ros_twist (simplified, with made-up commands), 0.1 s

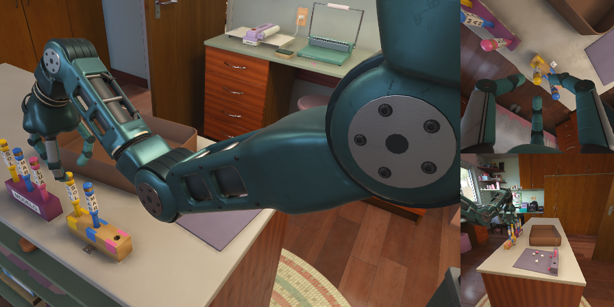R 609 -200 190, 0 -1 -100, -100 2 0, 46, tips 0 -33 152, 27 15 152, -27 15 153. Base. Camera 158 244 614, 20 -80 -56, -96 -28 6

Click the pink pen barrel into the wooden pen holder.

twist: {linear: {x: -0.083, y: -0.088, z: 0.000}, angular: {x: 0.00, y: 0.00, z: 0.00}}
gripper: {position: 0.046}
thumb: {thumb_x: 0.000, thumb_y: 0.000, thumb_z: 0.000}
index: {index_x: 0.000, index_y: 0.000, index_z: 0.000}
middle: {middle_x: 0.000, middle_y: 0.000, middle_z: 0.000}
cmd_vel: {linear: {x: 0.000, y: 0.000}, angular: {z: 0.00}}
